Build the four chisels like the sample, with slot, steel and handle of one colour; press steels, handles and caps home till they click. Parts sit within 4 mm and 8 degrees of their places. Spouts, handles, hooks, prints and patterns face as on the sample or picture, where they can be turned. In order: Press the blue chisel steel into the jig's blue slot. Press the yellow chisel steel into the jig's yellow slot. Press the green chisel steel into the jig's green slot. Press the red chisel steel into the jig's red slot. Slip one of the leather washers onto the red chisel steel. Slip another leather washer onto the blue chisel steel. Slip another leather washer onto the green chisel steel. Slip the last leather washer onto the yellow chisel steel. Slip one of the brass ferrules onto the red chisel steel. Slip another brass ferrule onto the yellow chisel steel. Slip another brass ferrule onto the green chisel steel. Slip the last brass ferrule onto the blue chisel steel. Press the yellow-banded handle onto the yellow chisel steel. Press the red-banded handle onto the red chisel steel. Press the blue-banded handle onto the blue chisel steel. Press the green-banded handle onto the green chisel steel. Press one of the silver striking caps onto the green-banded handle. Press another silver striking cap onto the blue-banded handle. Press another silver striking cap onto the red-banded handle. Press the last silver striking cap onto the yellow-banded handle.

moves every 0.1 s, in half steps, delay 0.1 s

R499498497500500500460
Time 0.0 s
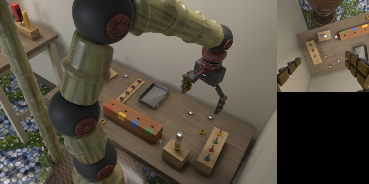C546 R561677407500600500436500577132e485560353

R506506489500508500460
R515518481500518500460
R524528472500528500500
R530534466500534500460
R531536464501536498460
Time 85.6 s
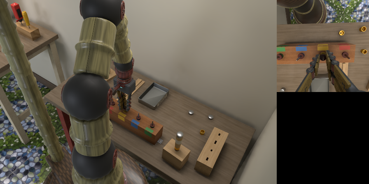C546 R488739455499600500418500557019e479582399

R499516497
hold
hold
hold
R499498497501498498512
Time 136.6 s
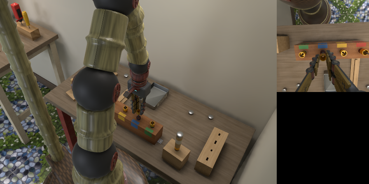C546 R504731443500600500419500558021e488570394

R499522497
R499528497
R499524497
R501514498
R500504496
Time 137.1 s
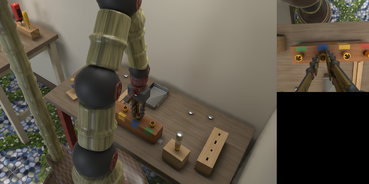C546 R504738443500600500419500558021e490575400

hold
hold
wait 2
R501498498500500500513
hold
hold
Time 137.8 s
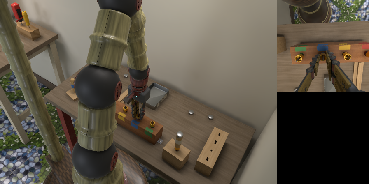C546 R504739443500600500419500558021e490575400

R499498497
hold
hold
hold
hold
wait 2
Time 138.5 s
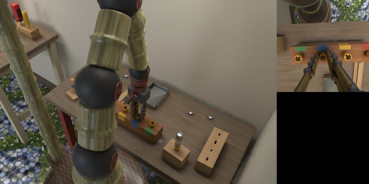C546 R504739443500600500419500558034e490575400

R499484497
R499464497
R497442501
R494426506500500500497
R482430524500500500497
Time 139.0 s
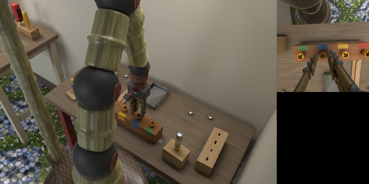C546 R504730444500600501419500558034e487569392

R462452552
R449476577
R442494585
R441502584
R442502582
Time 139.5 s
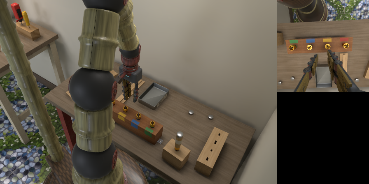C546 R492722461501600500419501558031e480571398

R440502581
R442502582
R441502584
R441502584
R441502584
